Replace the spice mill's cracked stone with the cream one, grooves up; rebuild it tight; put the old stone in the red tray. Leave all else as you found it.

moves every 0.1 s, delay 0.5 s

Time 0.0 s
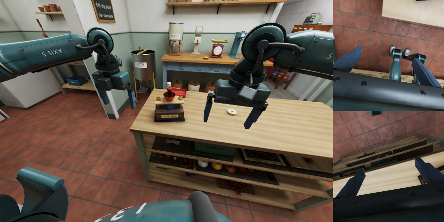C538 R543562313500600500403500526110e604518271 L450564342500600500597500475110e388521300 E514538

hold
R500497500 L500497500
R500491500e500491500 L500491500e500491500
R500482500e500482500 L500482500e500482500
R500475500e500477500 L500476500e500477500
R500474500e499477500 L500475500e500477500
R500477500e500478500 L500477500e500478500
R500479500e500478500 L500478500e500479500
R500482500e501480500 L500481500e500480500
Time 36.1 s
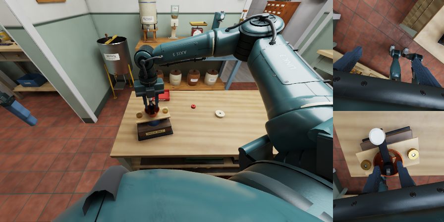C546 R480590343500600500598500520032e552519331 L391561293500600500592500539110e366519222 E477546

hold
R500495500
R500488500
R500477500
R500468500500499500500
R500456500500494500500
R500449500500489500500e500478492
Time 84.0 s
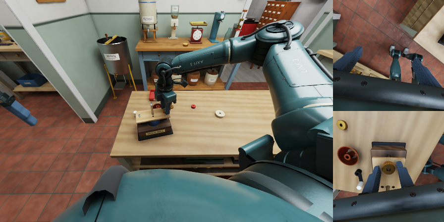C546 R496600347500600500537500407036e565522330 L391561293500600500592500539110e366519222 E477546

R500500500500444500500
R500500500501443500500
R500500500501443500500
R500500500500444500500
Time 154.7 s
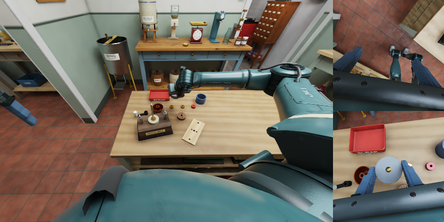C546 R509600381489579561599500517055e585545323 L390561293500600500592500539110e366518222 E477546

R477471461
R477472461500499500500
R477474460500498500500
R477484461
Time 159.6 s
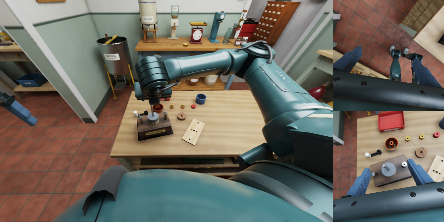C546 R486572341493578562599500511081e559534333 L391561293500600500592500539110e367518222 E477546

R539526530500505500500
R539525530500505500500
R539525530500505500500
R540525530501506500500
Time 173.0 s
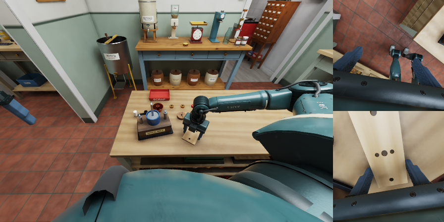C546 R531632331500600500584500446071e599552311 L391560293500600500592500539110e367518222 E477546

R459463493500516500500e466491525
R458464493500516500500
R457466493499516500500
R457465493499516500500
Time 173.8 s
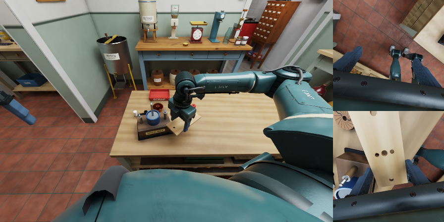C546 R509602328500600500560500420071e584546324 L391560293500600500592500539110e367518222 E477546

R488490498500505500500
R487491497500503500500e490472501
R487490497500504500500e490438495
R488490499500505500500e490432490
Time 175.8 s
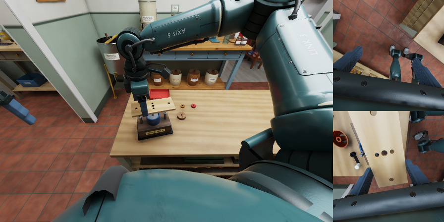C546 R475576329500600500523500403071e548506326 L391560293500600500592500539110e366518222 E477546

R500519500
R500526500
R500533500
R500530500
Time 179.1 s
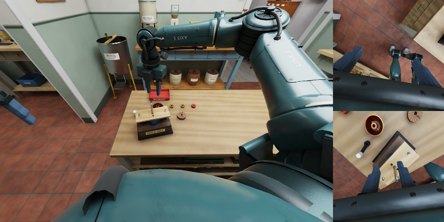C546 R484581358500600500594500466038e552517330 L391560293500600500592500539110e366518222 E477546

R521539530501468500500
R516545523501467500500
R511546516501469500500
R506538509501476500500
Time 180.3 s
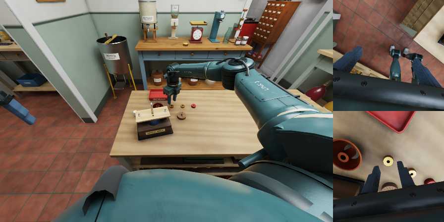C546 R506621387500600500572500569038e553544333 L391560293500600500592500539110e367518222 E477546

R500520500
R500513500
R499506500
hold
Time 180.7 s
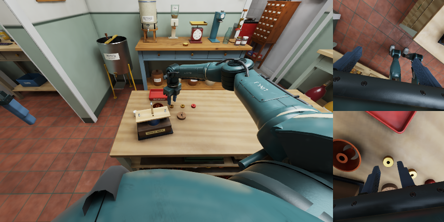C546 R507624387500600500572500569038e553545333 L391560293500600500592500539110e366518222 E477546

R500500500
R500500500500500500477
hold
hold
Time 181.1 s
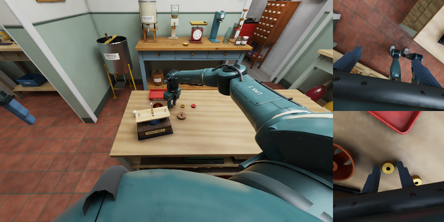C546 R506631387500600500572500569038e551549333 L391560293500600500592500539110e366518222 E477546

hold
hold
hold
hold
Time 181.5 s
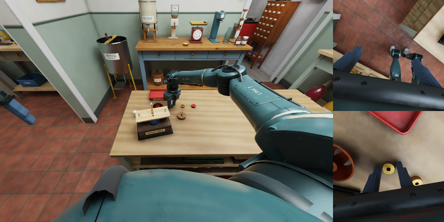C546 R506631387500600500572500569030e551550333 L391560293500600500592500539110e366518222 E477546

hold
R500492500500497500500
R500482500500491500500
R500470500500476500500e506481502
R499463498500460500500
R496462495500452500500
R493464492500450500500
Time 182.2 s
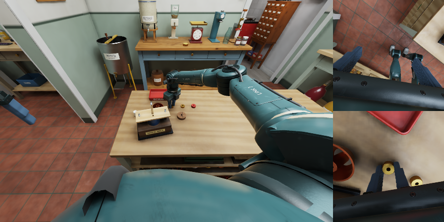C546 R506631387500600500572500569024e551550333 L391560293500600500592500539110e366518222 E477546

R490468488500450499500
R486471484500449499500
R483476480500449500500
R480479477499449500500
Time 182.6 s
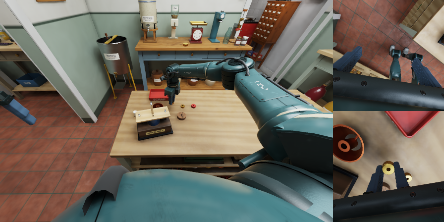C546 R506620387500600500544500590024e554543333 L391560293500600500592500539110e366518222 E477546

R477483473499449500500
R473486470500448500500e493491500
R473488468500449500500e491490500
R472488467500450500500
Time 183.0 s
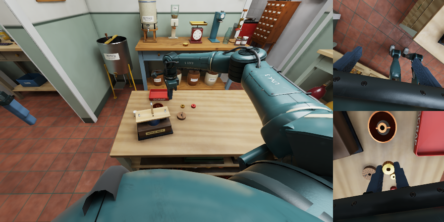C546 R502606382500600501471500596024e557537333 L391560293500600500592500539110e366518222 E477546

R472488467500449500500
R472488468500449500500
R472488468500449500500
R472487468500449500500
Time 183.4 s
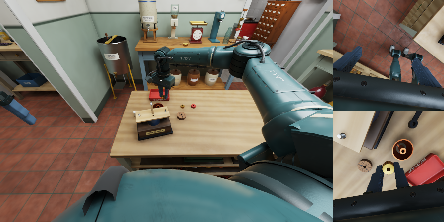C546 R492598371500600500413500549024e556533333 L390560293500600500592500539110e366518222 E477546

R473488469500450500500
R474489470500453500500
R480492477500464500500e483494498
R488495485500476500500
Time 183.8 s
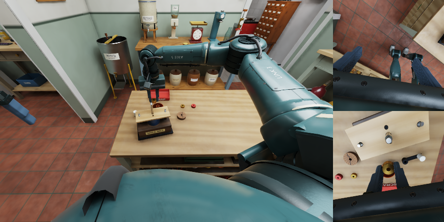C546 R480593357500600500403500476024e550530333 L391560293500600500592500539110e366518222 E477546

R494497493500488500500
hold
R500500500
hold
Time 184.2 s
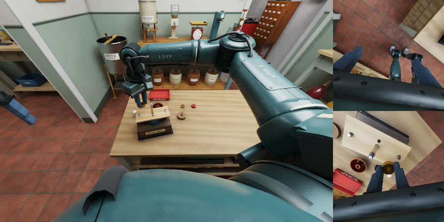C546 R468588344500600500445500417024e542529333 L391560293500600500592500539110e367518222 E477546

hold
hold
R500507500500498500500
R501514500500496500500
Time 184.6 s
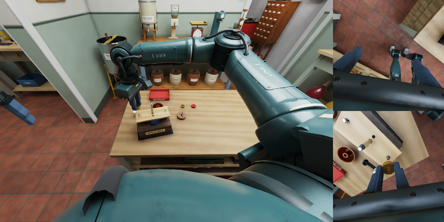C546 R464586340500600500465500406024e539527332 L391560293500600500592500539110e367518222 E477546

R501520500500494500500
R500522501500494500500
R500521500
R500517500500502500500
R500509500500522500500
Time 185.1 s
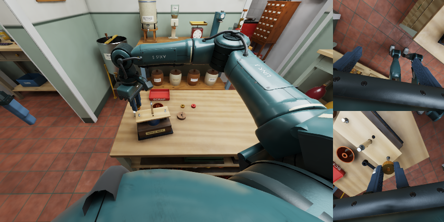C546 R464588340500600500467500406024e539528332 L391560293500600500592500539110e367518222 E477546

R500503500500544500500
R500501500500555500500
R500501500500556500500e499497500
R500501500500557500500
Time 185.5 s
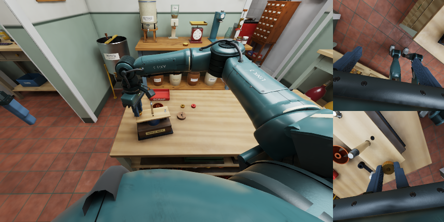C546 R464597340500600500472500404024e539532333 L391560293500600500592500539110e367518222 E477546

R500501500499556500500
R501501500499556500500e500494499
R501501500500556500500
R500501500500557500500
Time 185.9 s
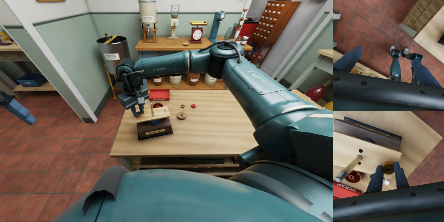C546 R464599340500600500421500439024e538533333 L391560293500600500592500539110e366518222 E477546

R500501500500556500500
R500501500500556500500
R500501500500556500500
R501501500500556500500
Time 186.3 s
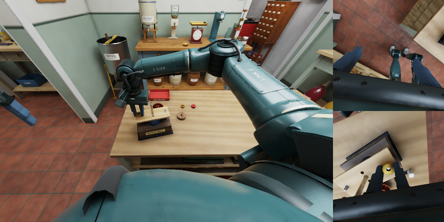C546 R464598340500600500402500518024e538531333 L390560293500600500592500539110e366518222 E477546

R500501500500556500500
R500501500500557500500
R500501500500556500500e499494499
R500501500500556500500
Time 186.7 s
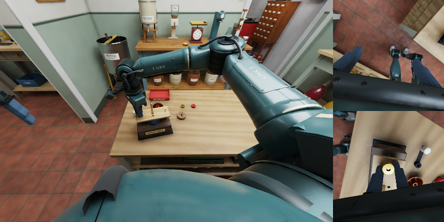C546 R464598340500600500447500585024e537530333 L391560293500600500592500539110e367518222 E477546

R500501500500556500500
R501501500500556500500
R501501500500556500500
R500501500500557500500e499491498
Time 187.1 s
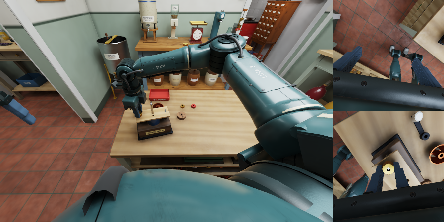C546 R464598340500600500527500596024e537529332 L391560293500600500592500539110e366518222 E477546

R500501500500556500500
R500501500500557500500
R501501500500556500500
R501501500500557501500
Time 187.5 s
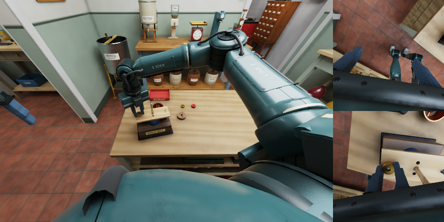C546 R464599340500600500589500545024e537527332 L391560293500600500592500539110e367518222 E477546

R501501500500557500500
R501501500500556500500
R501501500500552500500
R501501500500533500500
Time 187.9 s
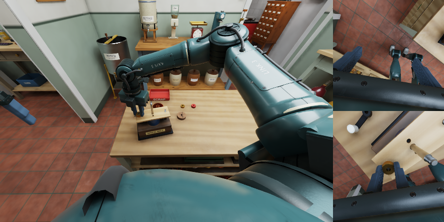C546 R464599340500600500593500464024e536524331 L391560293500600500592500539110e367518222 E477546

R501501500500512500500
hold
hold
R501501500500476500512
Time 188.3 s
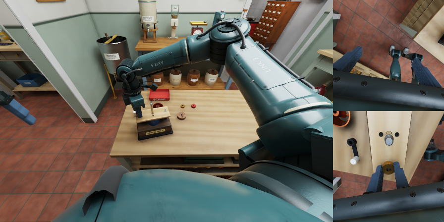C546 R464599340500600500536500407024e535521331 L391560293500600500592500539110e367518222 E477546

R501501500500453500500e501503501
R501501500500444500500
R501501500500443500500
R501501500500442500500
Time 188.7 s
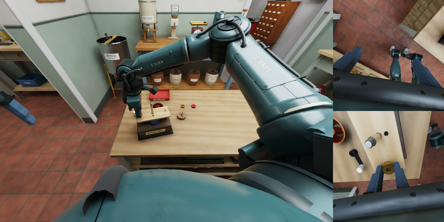C546 R464599340500600500517500401024e535520330 L391560293500600500592500539110e367518222 E477546

R500500500500442500500
R499499500500443500500
R499500500500444500500
R500500500500444501500
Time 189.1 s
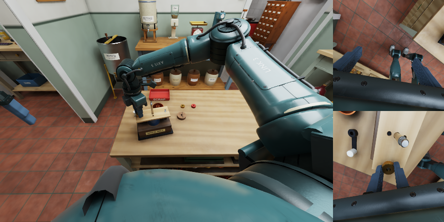C546 R464599340500600500572500430024e535521331 L391560293500600500592500539110e367518222 E477546

R500499500500444501500
R500500500501444500500e501501500
R500500500501444500500
R500499500500444500500
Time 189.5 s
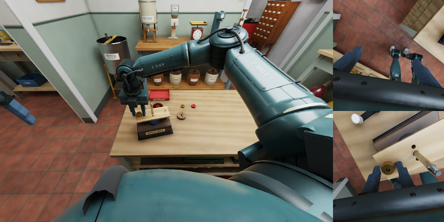C546 R465599340500600500600500508036e536525332 L391560293500600500592500539110e367518222 E477546

R500500500500444500500
R500500501500444500500
R500500500500444500500
R500500500500444500500
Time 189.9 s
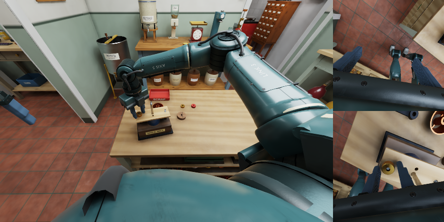C546 R465599340500600500561500580036e537527332 L391560293500600500592500539110e366518222 E477546

R500500500500444500500
R500500500500444500500e500500500
R500500500500444500500
R499500500500444500500
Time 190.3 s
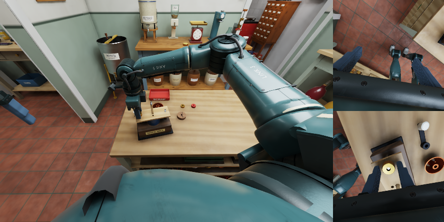C546 R464598340500600500482500598036e538529332 L391560293500600500592500539110e367518222 E477546

R500500500500443500500
R500500500500443500500
R500500500500444500500
R500500500500444500500
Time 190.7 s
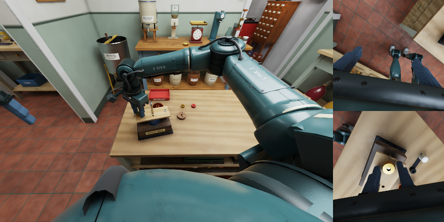C546 R465598340500600500416500554036e538531333 L391560293500600500592500539110e367518222 E477546

R500500500500444500500e501500500
R500500500500444500500
R500500499500452500464
R500500499500490500500
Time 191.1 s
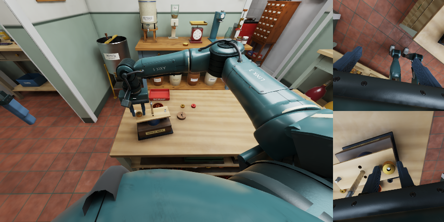C546 R464598340500600500404500472036e538532333 L391560293500600500592500539110e367518222 E477546

R500500500500531500500
R500500500500553500500
R500500500500557500500e499496500
R500500500500556500500
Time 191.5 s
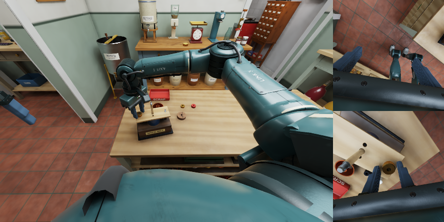C546 R465599340500600500454500411036e538533333 L391560293500600500592500539110e366518222 E477546

R500500500500556500500
R500500500500557500500
R500500500500557500500e500494499
R500500500500556500500
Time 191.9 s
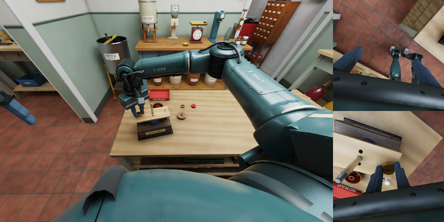C546 R465599340500600500421500439026e538534333 L391560293500600500592500539110e367518222 E477546

R501500500500557500500
R501500500500557500500
R501500500500556500500
R501500500500556500500
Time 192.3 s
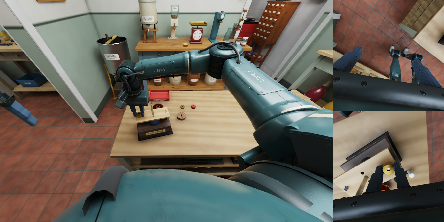C546 R464600340500600500402500517026e538533333 L390561293500600500592500539110e366518222 E477546

R501500500500557500500e499494499
R501500500500557500500
R501500500499556500500
R501500500499556500500
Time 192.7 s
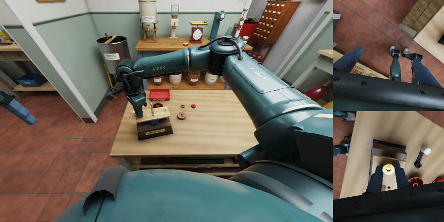C546 R464599340500600500446500584026e538531333 L391560293500600500592500539110e367518222 E477546

R501500499500556500500
R501500499499557500500e499493499
R501500499499556500500
R501500499499556500500
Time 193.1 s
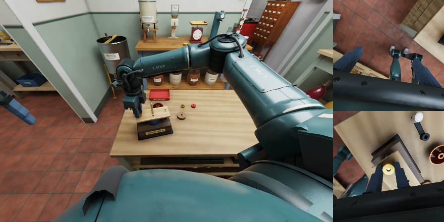C546 R464599340500600500527500596026e537528332 L391560293500600500592500539110e367518222 E477546

R501500499499556500500
R501500499499556500500
R501500499499556500500
R500500499499556500500e497492498
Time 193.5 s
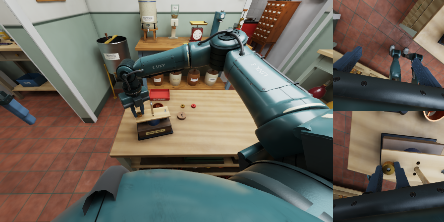C546 R464599340500600500589500545026e537527332 L391560293500600500592500539110e367518222 E477546

R500500499500557500500
R500500499500556500500
R500500499500553500500
R500500500500533500500
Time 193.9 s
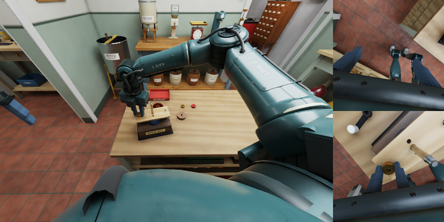C546 R464599340500600500593500464026e536525332 L391560293500600500592500539110e367518222 E477546

hold
R500500500500502500500
hold
hold
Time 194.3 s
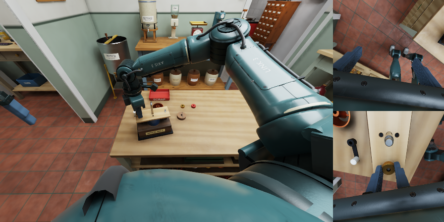C546 R464599340500600500536500407026e535521331 L391560293500600500592500539110e367518222 E477546

R500500500500477500510
R500500500500453500500
R500500500500444500500
R500500500500445500500
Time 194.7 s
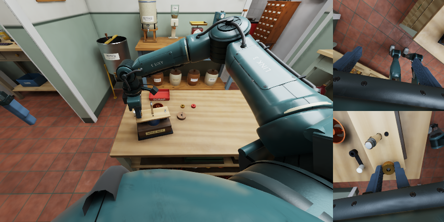C546 R464599340500600500517500402026e535521330 L391560293500600500592500539110e366518222 E477546

R500500500500444500500
R500500500500443500500e501505501
R500500500500444500500
R500500500500445500500
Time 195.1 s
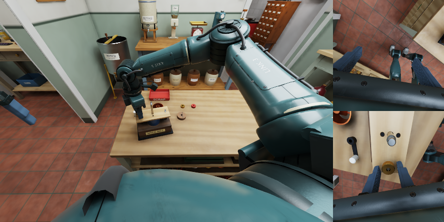C546 R464599340500600500558500418036e536522331 L391560293500600500592500539110e366518222 E477546

R500500500500444500500
R500500500501443500500
R500500500501443500500
R500500500500444500500e501501500
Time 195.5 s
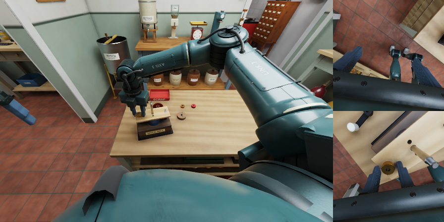C546 R464599340500600500599500487036e536525332 L390560293500600500592500539110e366518222 E477546

R500500500500444500500
R500500500500444500500
R500500500500444500500
R500500500500444500500
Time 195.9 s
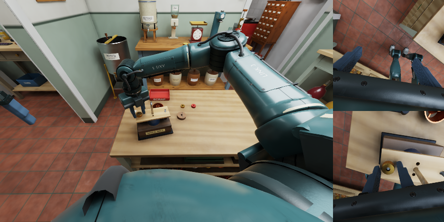C546 R464599340500600500576500565036e537527332 L391560293500600500592500539110e367518222 E477546

R500500500500443500500
R500500500500444500500
R500500500500443500500e500500500
R500500500500443500500
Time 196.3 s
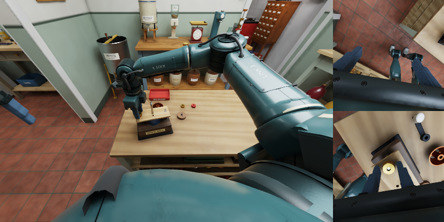C546 R465598340500600500503500600036e537528332 L391560293500600500592500539110e367518222 E477546

R500500500500444500500
R500501500500444500500
R500500500500444500500
R500500500500443500500
